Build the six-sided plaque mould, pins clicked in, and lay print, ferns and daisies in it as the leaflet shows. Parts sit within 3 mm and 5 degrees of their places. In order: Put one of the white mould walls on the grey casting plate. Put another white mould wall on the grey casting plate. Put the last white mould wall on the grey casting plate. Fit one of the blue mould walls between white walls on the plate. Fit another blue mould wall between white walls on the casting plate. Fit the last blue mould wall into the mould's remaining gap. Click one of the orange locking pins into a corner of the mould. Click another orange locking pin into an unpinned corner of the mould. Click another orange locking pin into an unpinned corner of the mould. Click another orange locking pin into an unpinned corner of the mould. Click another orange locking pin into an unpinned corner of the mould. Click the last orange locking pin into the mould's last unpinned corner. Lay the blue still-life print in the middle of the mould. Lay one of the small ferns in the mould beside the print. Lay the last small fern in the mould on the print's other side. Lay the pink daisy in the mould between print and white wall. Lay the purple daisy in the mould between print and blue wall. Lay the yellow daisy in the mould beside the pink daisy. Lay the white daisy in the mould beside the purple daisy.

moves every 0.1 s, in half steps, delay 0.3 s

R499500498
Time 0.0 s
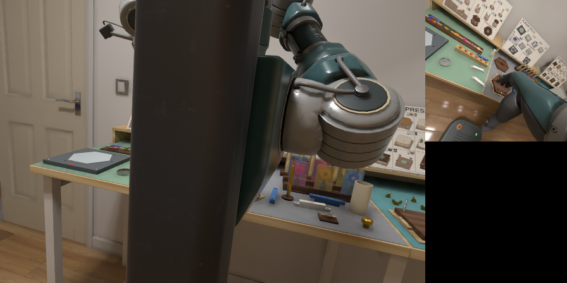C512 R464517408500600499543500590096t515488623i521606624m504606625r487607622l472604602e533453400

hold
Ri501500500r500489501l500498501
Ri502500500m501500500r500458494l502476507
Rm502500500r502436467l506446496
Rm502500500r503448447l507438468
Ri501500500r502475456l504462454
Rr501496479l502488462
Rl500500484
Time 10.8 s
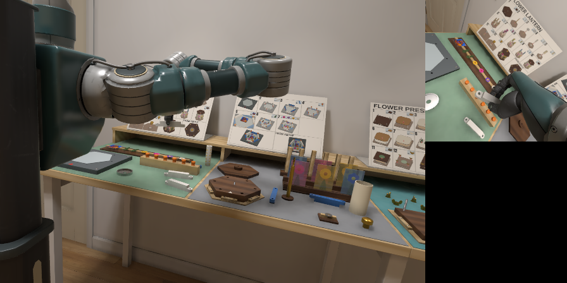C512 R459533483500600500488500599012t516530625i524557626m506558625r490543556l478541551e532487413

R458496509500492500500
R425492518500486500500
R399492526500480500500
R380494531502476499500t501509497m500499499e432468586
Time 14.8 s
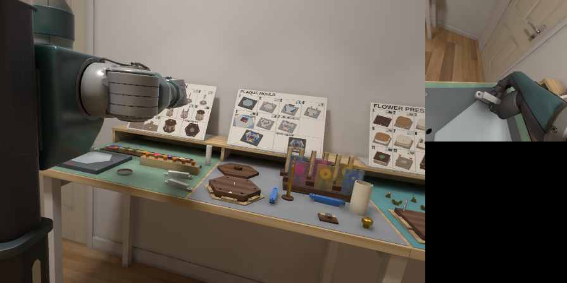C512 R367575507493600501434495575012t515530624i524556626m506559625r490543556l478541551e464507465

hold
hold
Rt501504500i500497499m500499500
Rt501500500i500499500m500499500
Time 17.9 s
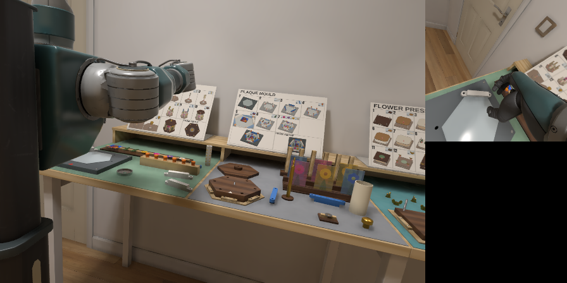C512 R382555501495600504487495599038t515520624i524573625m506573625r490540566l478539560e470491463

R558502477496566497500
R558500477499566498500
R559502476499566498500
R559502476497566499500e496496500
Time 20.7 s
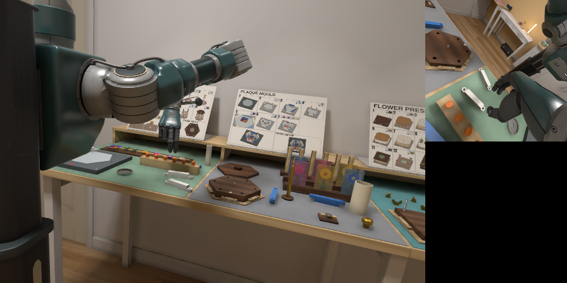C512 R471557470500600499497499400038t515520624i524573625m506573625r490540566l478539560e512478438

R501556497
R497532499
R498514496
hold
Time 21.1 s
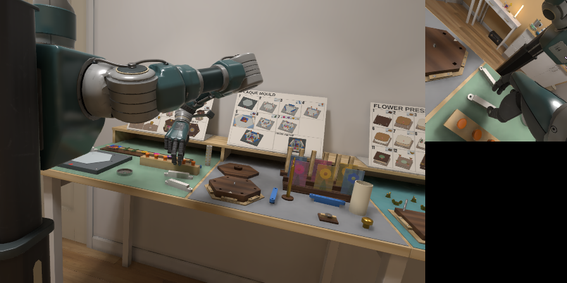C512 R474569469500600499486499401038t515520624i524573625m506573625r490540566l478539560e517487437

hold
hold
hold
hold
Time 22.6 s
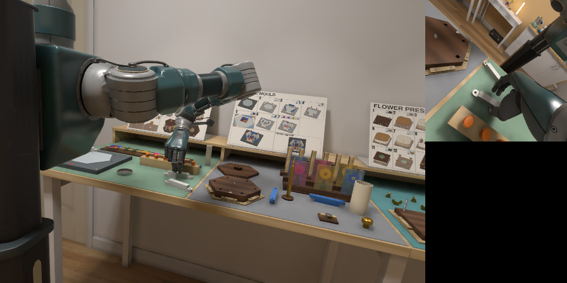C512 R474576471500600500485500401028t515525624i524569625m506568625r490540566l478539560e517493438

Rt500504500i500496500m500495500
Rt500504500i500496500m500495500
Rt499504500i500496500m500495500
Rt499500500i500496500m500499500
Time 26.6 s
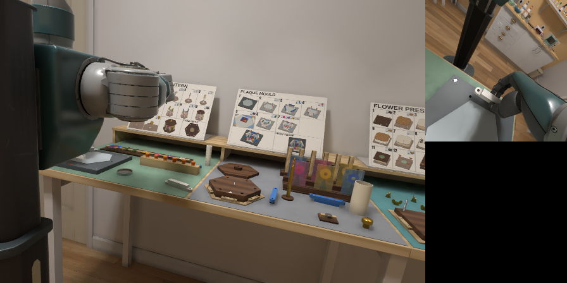C512 R377568471500600500473500404012t515532624i523559625m506559625r490543556l478541551e453503466

R505520502498492496500e489526501
R505526502e493534499
R503524501e496530500
R503518501e496526500
R500514500e497526499
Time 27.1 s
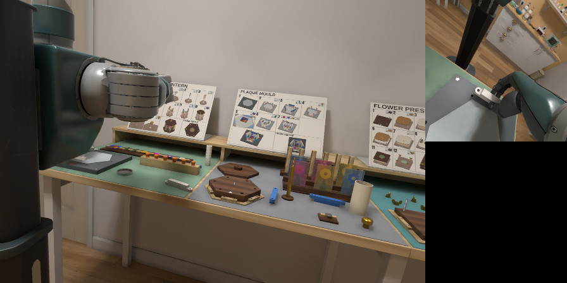C512 R378571471501600499477499403012t515532624i523559625m506559625r490543556l478541551e451507465

R500508500500500500500e502522499
R501504502t499508498e502516499
Re497518499
R502500504
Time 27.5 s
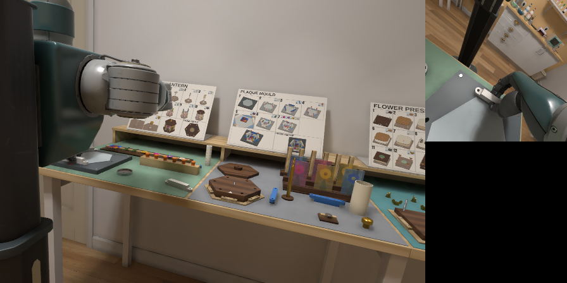C512 R378575472501600499477499403012t515532624i523559625m506559625r490543556l478541551e451512465

hold
hold
hold
Rt500504499i500498499m500497499
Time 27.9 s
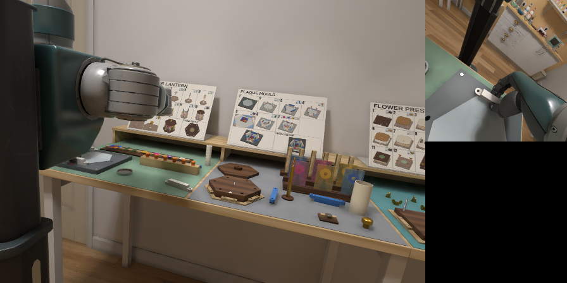C512 R378575473501600499477499403012t515532624i523559625m506559625r490543556l478541551e452514465

Rt500499500i500499500m500499500
Ri500501500m500501500
Rt500498500i500502500m500502500
Rt500498500i500503500m500503500
Rt500497500i500503500m500503500
Rt500492500i500508500m500509500r500499504l500500502
Rt500492500i500510500m500511500l500499503
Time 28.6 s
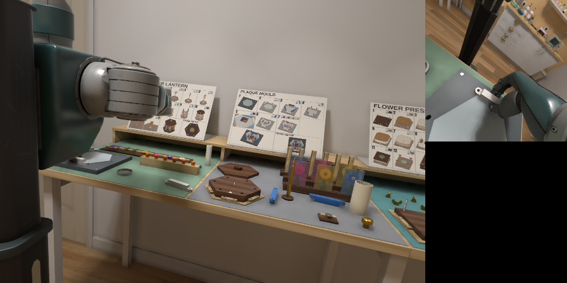C512 R378575473501600499477499403017t515530624i524562625m506561626r490543556l478541551e452514465

Rr500498507l501498506
hold
Rr500500504l500500503
Rr500500502l500500502
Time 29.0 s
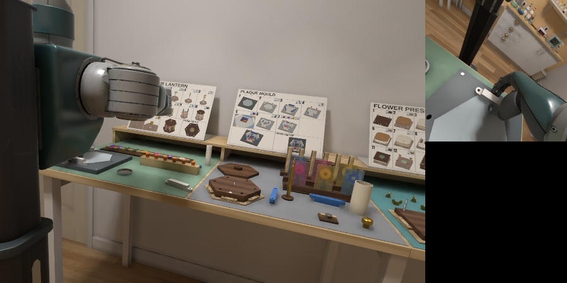C512 R378575473501600499477499403033t515523625i524570625m506570626r490542559l478541553e452514465

Rr500500502l500500502
Re497516499
R499498498
R501498497r500499501l500500501
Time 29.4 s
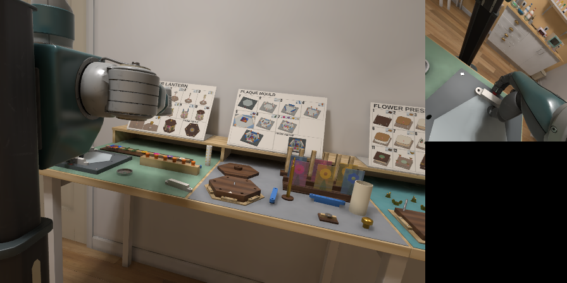C512 R378575473501600499477499403037t514521624i524573625m506573626r490541564l478540558e452514465

R499490498
R499480498
R501458497
R505432496
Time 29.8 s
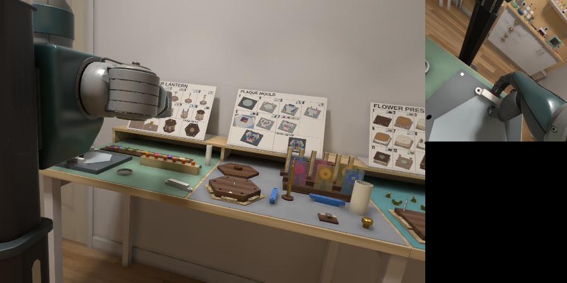C512 R378574473501600499477499403037t514521624i524573625m506573626r490540566l478539559e452516465

R518422491500502500500
R542430486500504500500
R574452478500506500500
R602476471500508500500
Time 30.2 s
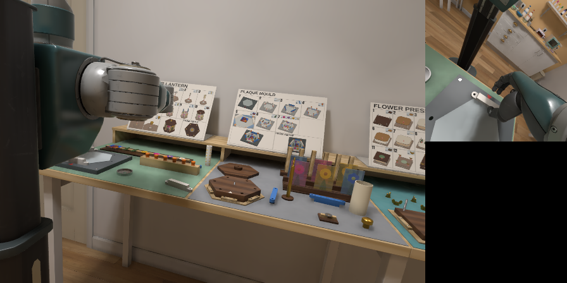C512 R379562472501600499476499403037t514521624i524573625m506573626r490540566l478539560e455509466

R617492466500510500500
R622498464500510500500
R622500464500510500500
R622502464500510500500
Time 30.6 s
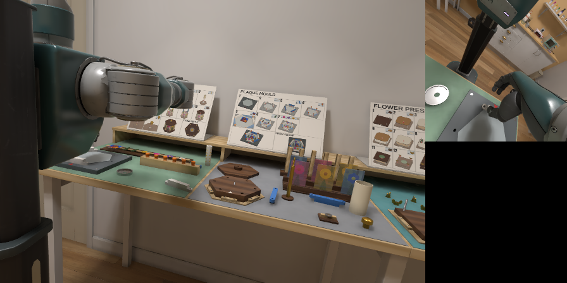C512 R399555467501600500471500404037t514521624i524573625m506573626r490540566l478539560e477506463

R620502464499510498500
R620502464499510498500
R620500464498512501500
R622500464498512501500
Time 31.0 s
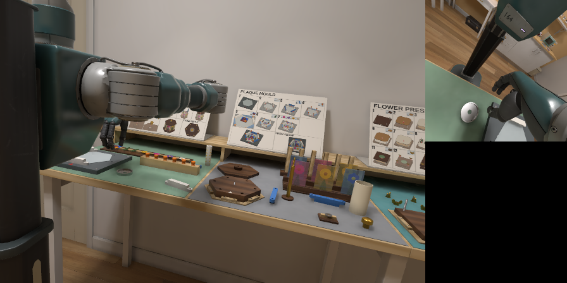C512 R425555460500600500464501407037t514521624i524573625m506573626r490540566l478539560e503506451

R622500464499510498500
R620500464499510498500
R614506465499510498500
R605518470499508498500
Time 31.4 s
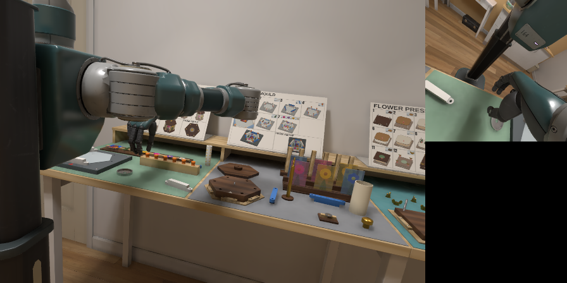C512 R451555452500600500456500410037t514521624i524573625m506573626r490540566l478539560e524507431

R582536476499506498500
R553560486
R525566492501502497500
R507554497
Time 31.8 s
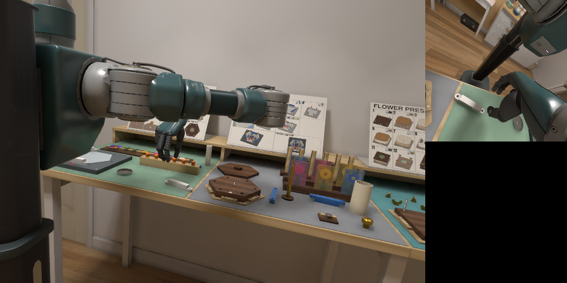C512 R474560446500600500451500413037t514521624i524573625m506573626r490540566l478539560e536508411

R499532498
R496514497500500500500
hold
hold
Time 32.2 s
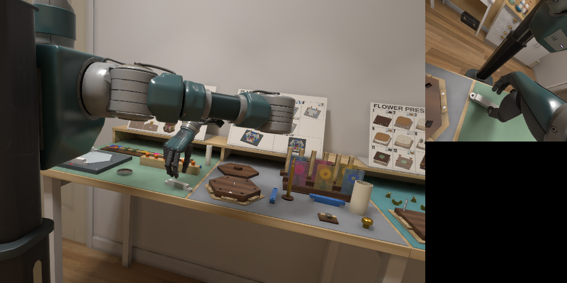C512 R476571445500600500450500413037t514521624i524573625m506573626r490540566l478539560e536511408

hold
hold
hold
R496498500
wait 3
R500508500t501503500i500498500m500496500
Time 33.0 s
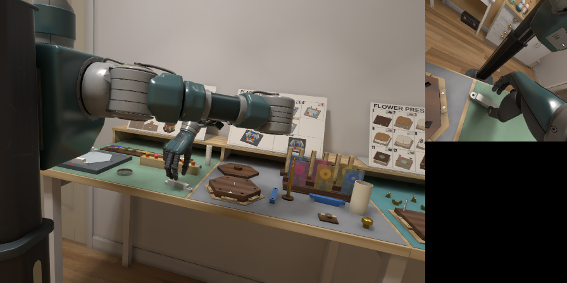C512 R476571445500600500450500413037t514521624i524573625m506573626r490540566l478539560e536511409

R502518504t501506500i500496500m500494500
R502528504500502500500i500496500e499502503
R502532504t500505500i500496500m500494500
R500526500t500504500i500496500m500494500
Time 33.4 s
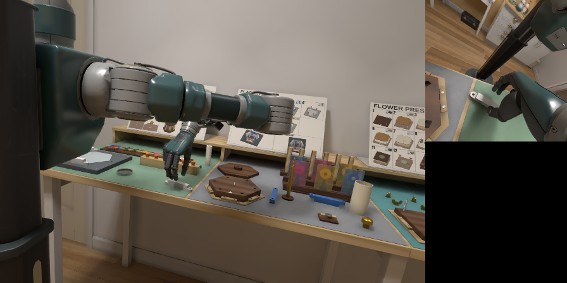C512 R477573446500600500450500413030t515525624i524570625m506569626r490540566l478539560e536512409

R499518498t500504500i500496500m500494500
Rt500504500i500495500m500494499
R497502499t500504500i500495500m500494499
Rt499505500i500495500m500494500
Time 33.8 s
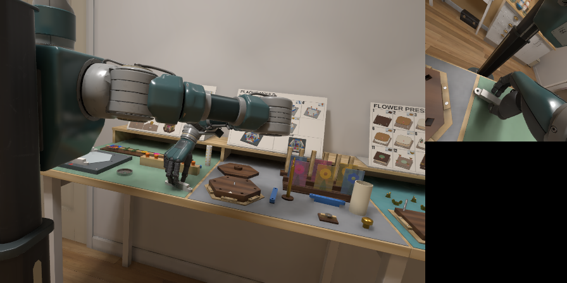C512 R477578446500600500449500414019t515530625i524565625m506562626r490540566l478539560e536513409

Rt499500500i500495500m500500499
Ri500495500m500501499
Ri500497500m500501499
Rt501508498i500499499m500496499l501500499
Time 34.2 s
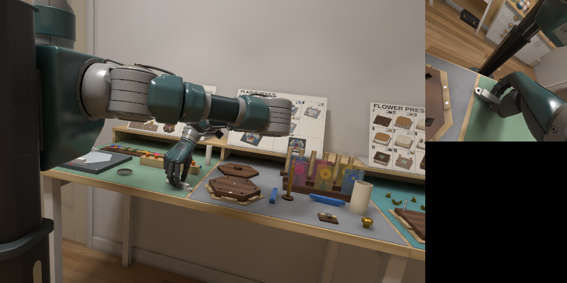C512 R477578446500600500449500414014t515531625i524560625m506559626r490540566l478539560e536513410

Rt501513497i499498499m500493499r500500497l501500497
R499496498
R499484498i499496499r500500497
R497466499m499494497r500500497l500500498
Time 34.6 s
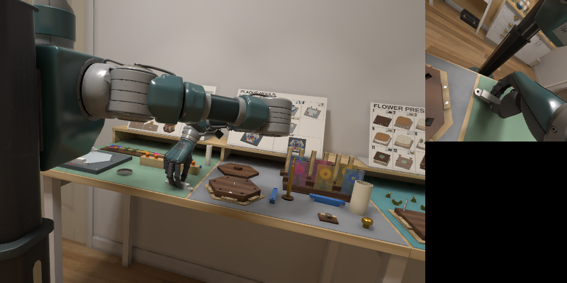C512 R477578446500600500449500414013t515532625i524559625m507559625r490540565l479539559e536513410

R490440503500502500500r500500497l500500498
R478424510500506500500r500500497l501501498
R455432526500512500500r500500497l501501498
R430456544500520500500
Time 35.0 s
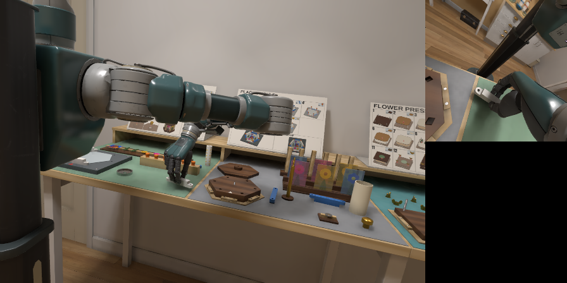C512 R476569447500600500448500414012t515532625i524559626m506559626r490540561l479540555e536511409

R410478561498528501500r500501497l500500498e465494575
R398492569500532500500e457494581
R392498572500532500500l500500498
R391500570501532502500
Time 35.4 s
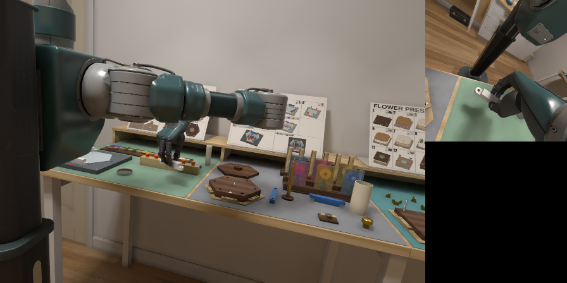C512 R464561456500600500438500422012t515532625i524559626m506559626r490540559l479540553e531509420

R391498570501534502500r499501499l500501499
R392500572503534501500
R392500572503534501500
R392500572503534501500t500510497r500502499
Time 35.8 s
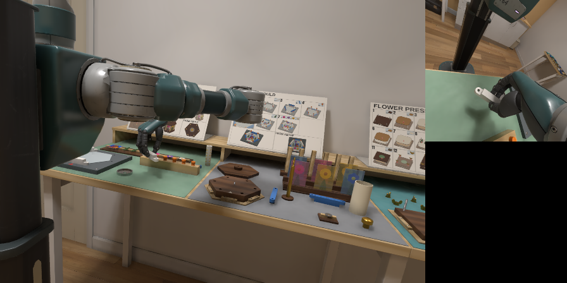C512 R439561473500600499419499441012t515532625i524559626m506559626r490541557l479541551e520509437

R392498572503532501500
R396502570503532501500
R410514561503528501500
R429524547503522501500
